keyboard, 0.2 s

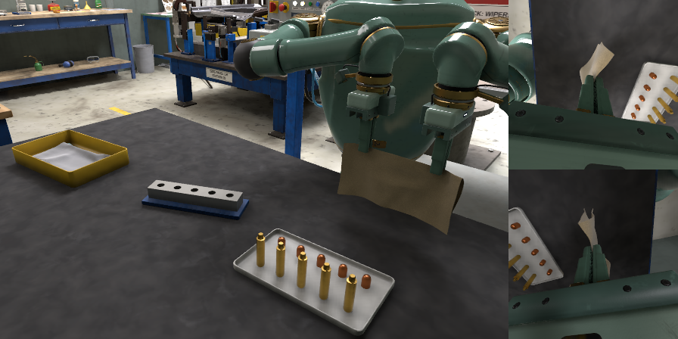R 235 311 756, 0 100 -1, 69 0 72, 2. L 343 310 650, 0 100 0, -69 0 -72, 2. Base. Camera 486, 0 44 90, 100 0 0

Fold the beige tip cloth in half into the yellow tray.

R> a17 r8 w6 L> a16 r8 w6
